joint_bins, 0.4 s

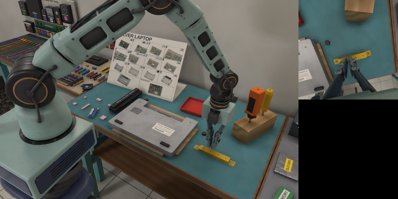R joints 46 54 2 92 -3 34 -36, 413 -378 55, 1 -1 -100, -11 -99 0, 7. Torso joints 444. Base. Camera -277 -503 709, 72 41 -56, 49 -87 -2

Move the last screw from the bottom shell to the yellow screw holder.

128 129 128 128 128 127 128 0 128 128 128 128
